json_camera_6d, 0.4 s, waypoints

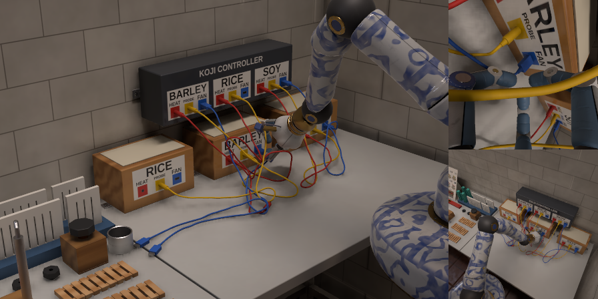R 125 -7 1783, -38 36 85, 40 -77 50, 19, tips 0 -18 132, 15 9 132, -15 9 132. Base. Camera 1548, -1 -92 -38
{"arm": {"position": [0.125, -0.007, 1.783], "rotation": [-0.834, -0.531, -0.149, 0.399, -0.767, 0.503], "gripper": 0.019, "thumb": [0.000, -0.018, 0.132], "index": [0.015, 0.009, 0.132], "middle": [-0.015, 0.009, 0.132]}, "base": [0.000, 0.000, 0.000]}

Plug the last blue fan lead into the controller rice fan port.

{"arm": {"position": [0.140, -0.047, 1.693], "rotation": [-0.866, -0.470, -0.171, 0.304, -0.765, 0.567], "gripper": 0.020, "thumb": [0.000, -0.019, 0.132], "index": [0.015, 0.009, 0.132], "middle": [-0.016, 0.009, 0.132]}, "base": [0.000, 0.000, 0.000]}
